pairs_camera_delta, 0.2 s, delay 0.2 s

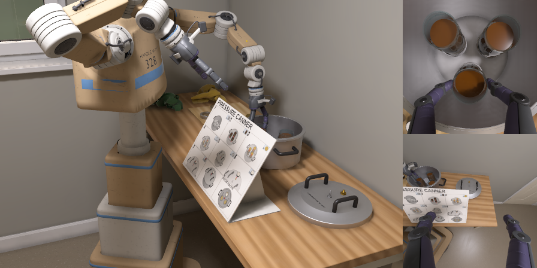R 31 -145 1159, 64 62 46, 34 31 -89, 126, tips 0 -74 146, 0 74 147. L 241 -21 1780, 13 95 30, -64 31 -70, 56, tips 0 37 146, 0 -36 147. Base. Camera 801, 1 -91 -40

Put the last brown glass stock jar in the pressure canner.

R: position x=+0 y=+0 z=+0 rotation rx=+0.0 ry=+0.0 rz=-0.1 | L: position x=+0 y=+9 z=+4 grip=-15 thumb thumb_x=+0 thumb_y=-24 thumb_z=-6 index index_x=+0 index_y=+33 index_z=-10 | base forward=+0 left=+0 turn_left=+0.0
